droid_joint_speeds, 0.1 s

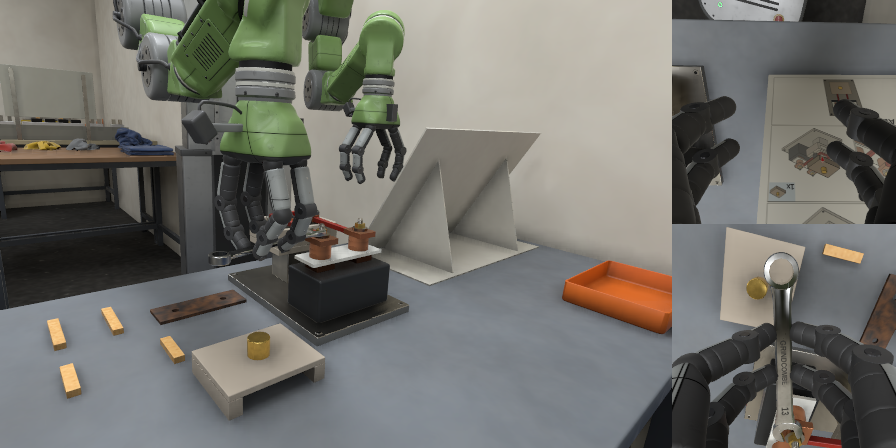R joints -9 2 45 60 129 136 -69, 530 -128 136, 0 0 -100, -90 -44 0, 7, tips 18 -12 146, 18 12 146, -18 12 146, -18 -12 146. L joints -6 -61 59 114 121 147 48, 259 179 169, 0 0 -100, -20 98 0, 71, tips 18 44 147, 18 -43 146, -18 -44 147, -18 44 146. Torso joints 824. Base. Camera 948 -262 271, -86 45 -25, 46 89 5

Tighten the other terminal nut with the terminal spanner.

[-0.10, -0.09, 0.03, 0.07, -0.03, 0.04, 0.07, 1.00, 0.000, 0.000, 0.000, 0.000, 0.000, 0.000, 0.000, 0.000, 0.000, 0.000, 0.000, 0.000, 0.00, 0.00, 0.00, 0.00, 0.00, 0.00, 0.00, 0.43, 0.000, 0.000, 0.000, 0.000, 0.000, 0.000, 0.000, 0.000, 0.000, 0.000, 0.000, 0.000, 0.000, 0.000, 0.000, 0.00]
